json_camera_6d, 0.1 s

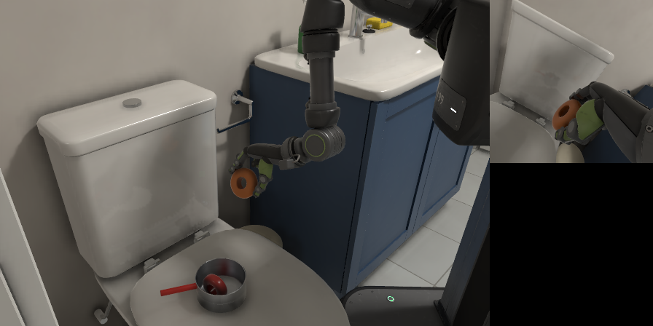R 2 38 908, -40 78 48, -62 -62 49, 63, tips 16 10 114, 26 89 113, 6 88 114, -12 47 56, -26 45 51. Camera 674, -1 -86 -50
{"arm": {"position": [0.002, 0.038, 0.908], "rotation": [-0.676, 0.097, -0.730, -0.616, -0.618, 0.488], "gripper": 0.063, "thumb": [0.016, 0.010, 0.114], "index": [0.026, 0.089, 0.113], "middle": [0.006, 0.088, 0.114], "ring": [-0.012, 0.047, 0.056], "little": [-0.026, 0.045, 0.051]}}

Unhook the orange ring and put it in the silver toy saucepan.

{"arm": {"position": [-0.012, 0.073, 0.870], "rotation": [-0.652, 0.113, -0.750, -0.675, -0.538, 0.505], "gripper": 0.048, "thumb": [0.017, 0.027, 0.112], "index": [0.025, 0.083, 0.114], "middle": [0.007, 0.082, 0.114], "ring": [-0.012, 0.047, 0.055], "little": [-0.025, 0.045, 0.052]}}
